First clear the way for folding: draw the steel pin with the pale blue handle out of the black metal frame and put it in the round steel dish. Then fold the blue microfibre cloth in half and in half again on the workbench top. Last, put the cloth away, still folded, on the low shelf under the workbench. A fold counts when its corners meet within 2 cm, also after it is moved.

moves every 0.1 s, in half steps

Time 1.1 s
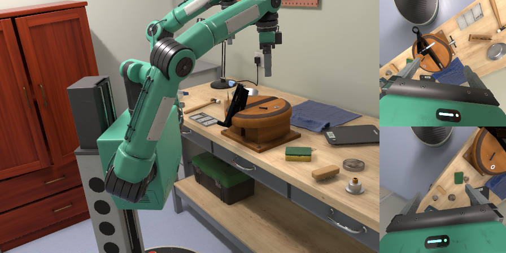C522 R557587562500600500520500598110e482558512 L537578661499600500520500598110e460565691

R497498498 L497498498500500500497
L497500498500502500500
L496506495500506500491e508508510
L494514491500514500500e509514518
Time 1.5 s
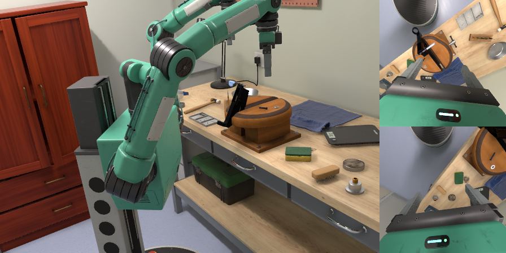C522 R557587562500600500520500598110e482558512 L537579660499600500523500597098e461566692

L494522488500522500489e515520527
L492528483501528498500e516526533
L491534482501534498488
L488538479500536500500
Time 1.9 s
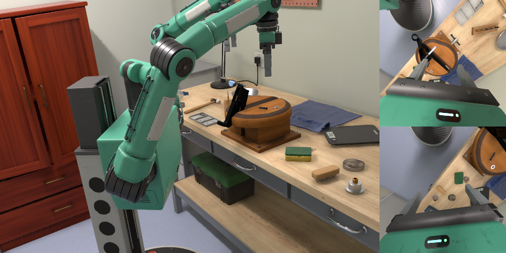C522 R557587562500600500520500598110e482558512 L536586657500600500545500590075e463571698

L489538478500536500488
L490538479500538500500
L490538479500538500489
L489538480500536500500
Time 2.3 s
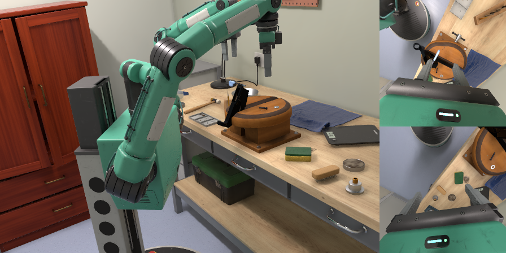C522 R557587562500600500520500598110e482558512 L534595652500600500568500574052e466576704

L489538480500536500491
L491536482500534500500
L492532483500530500497
L493522485498522499500
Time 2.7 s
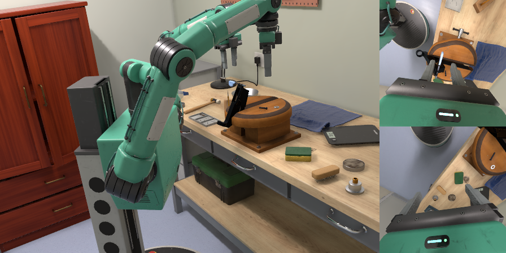C522 R557587562500600500520500598110e482558512 L533603649500600500583500556040e469580708

L495514489498516499500
L495506494
hold
L497498498500500500500
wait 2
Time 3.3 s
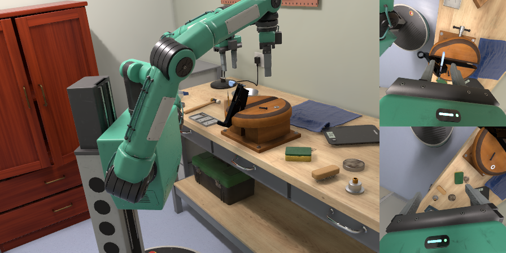C522 R557587562500600500520500598110e482558512 L532604648500600500586500551040e470582709

hold
L497498498
L495496497
hold
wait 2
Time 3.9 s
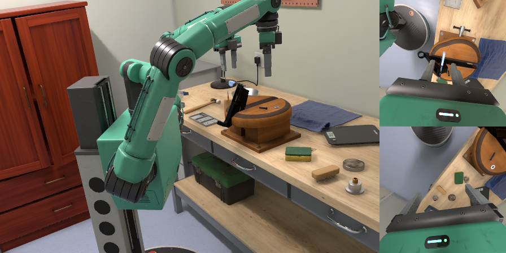C522 R557587562500600500520500598110e482558512 L532604648500600500586500551040e470582709

L497512498500500500497
L498528496500500500494
L498544496
L497552498
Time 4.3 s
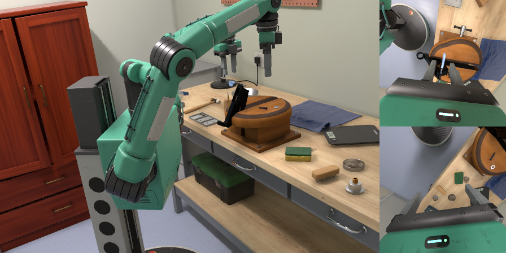C522 R557587562500600500520500598110e482558512 L532610647500600500586500551034e470584711

L497548498
L497536498
L497524498
L498514499
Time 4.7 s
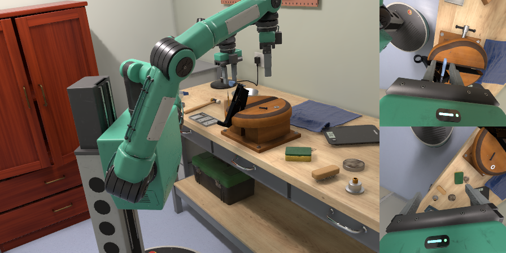C522 R557587562500600500520500598110e482558512 L532618647500600500586500551034e471588714

L498506499
hold
hold
hold
L497498498500500500466
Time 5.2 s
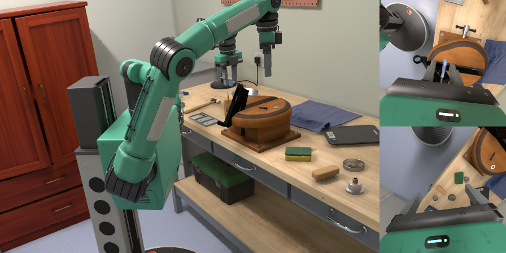C522 R557587562500600500520500598110e482558512 L532620647500600500586500551034e471589714

hold
hold
hold
hold
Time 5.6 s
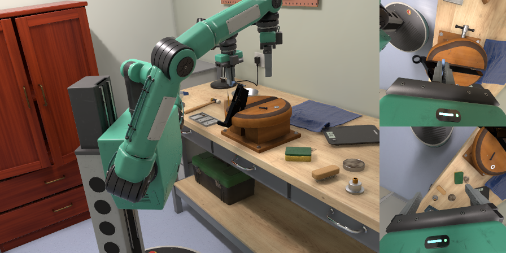C522 R557587562500600500520500598110e482557512 L533620648501600500586500551005e472589714

L492498494
R497498498
hold
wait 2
L489498498
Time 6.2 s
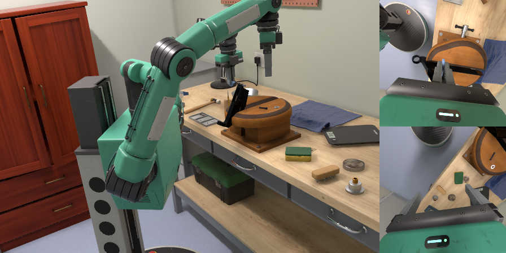C522 R557587562500600500520500598110e482558512 L533620648501600500586499551005e471589714

R495498497 L486498503
L482498509
L476498517
L471498528
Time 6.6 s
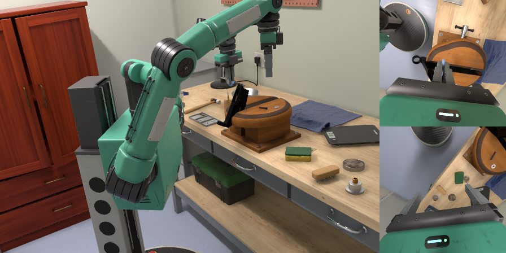C522 R557587562500600500520500598110e482557512 L532620649501600499586499551005e471591716

L468498532
L468498532e478514511
R495498497 L470498530e468504505
L479498524e472502502
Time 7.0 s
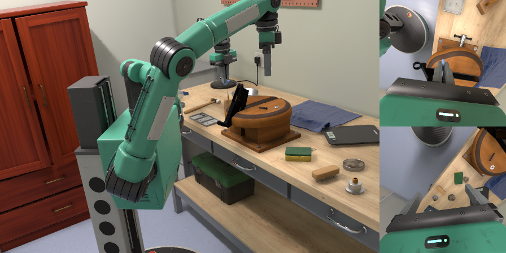C522 R556587563500600500520500598110e482557512 L527620656501600499585500552005e465596719

L485498519e479504502
R501500496 L490498515e480502501
L492498509e484498499
hold
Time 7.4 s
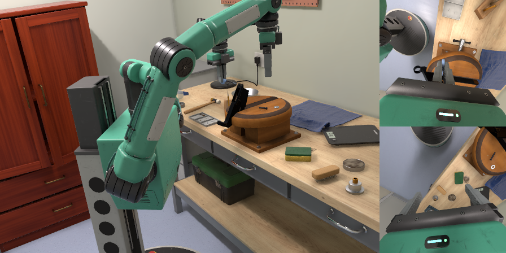C522 R557587562500600500520500598110e482558512 L524620660500600499586500551005e461596719

hold
hold
L500500510500498500500e488496496
L505502525500494500500e473490493
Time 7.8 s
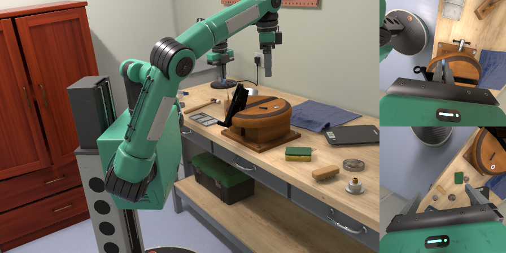C522 R557587562500600500520500598110e482557512 L525620661500600500586500551005e459596719

L510504546501492498500e461490493
L515508566501488498500e455488488
L521512582500484500500e448480481
L523514594502482501500e458484483
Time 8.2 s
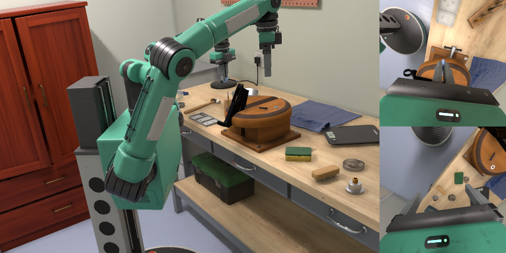C522 R557587562500600500520500598110e482557512 L528622674500600499581501559005e450593717

L524514599503482499500e478504500
L525516602501482498500e495518511
L527516601501482498500e494502501
L526516600503482499500e497486491
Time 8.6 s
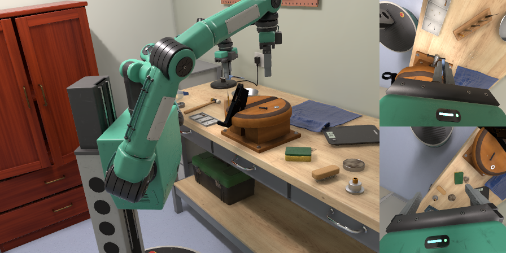C522 R557587562500600500520500598110e482557512 L534626696500600499572501569005e446594717

L524512599503482499500e506492495
R498498496 L524514599503482499500e518506505
L527516601501482498500e526512511
L528518600502482501500e531512512
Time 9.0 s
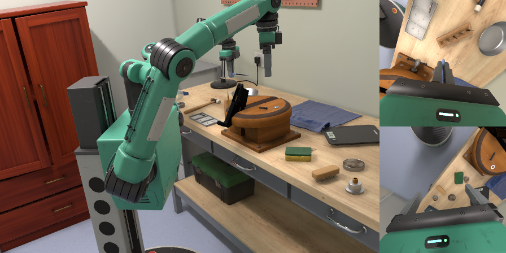C522 R557587562500600500520500598110e482558512 L540630718500600499562500578005e448594717

L525524595502482501500e537512513
L524532592503482502500e539516514
L522540588505484503500e541518514
L520550587505484506500e547520513
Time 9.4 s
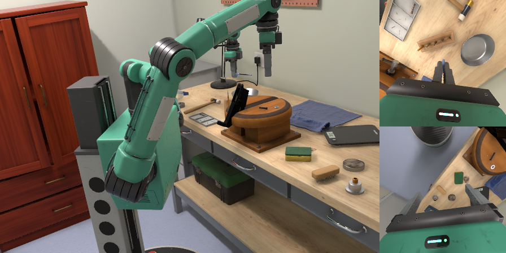C522 R557587562500600500520500598110e482558512 L545637738498600500552501586005e456597720

L520556584506486509500e551522514
L521560582506486509500e557526513
L521560582504486508500e560530512
L520558580505484506500
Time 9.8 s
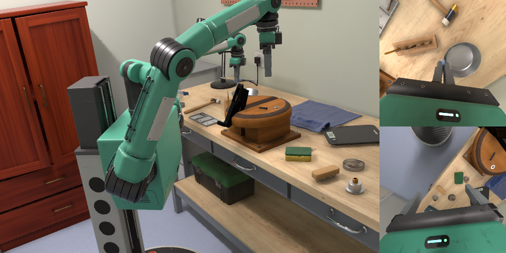C522 R557587562500600500520500598110e482558512 L550650757491600503542501591005e467603723

L518552573505486506500
L516546562505490506500
L511532544504492505500
L506518526503494502500
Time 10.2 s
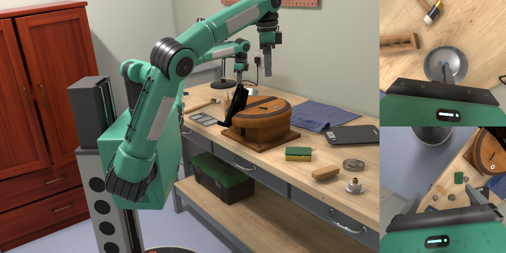C522 R557587562500600500520500598110e482558512 L553660771486599505534500594005e478609724

L500508510
hold
L498498499500500500500
hold
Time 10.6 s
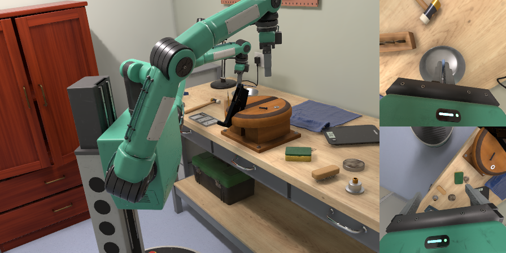C522 R557587562500600500520500598110e482558511 L554661772485599506533500594005e479610724

L498498496
hold
L497496498
hold
hold
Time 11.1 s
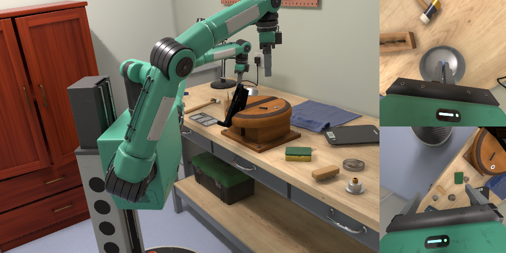C522 R557587562500600500520500598110e482558512 L554661772485599505533500594005e480610724

L496506499
L493518503501500503500
L491534506501500506500
L490544508503500507500e508514503
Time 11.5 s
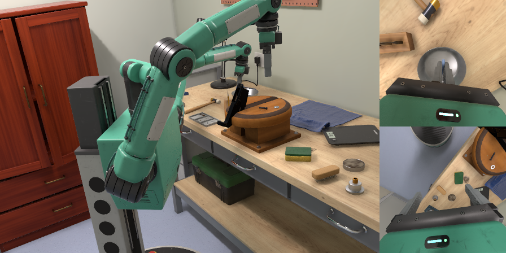C522 R557587562500600500520500598110e482558512 L553665773483598506533500594005e480612725

L490544508e505514503
L492536504501500503500
L494526501502500501500
L496518499
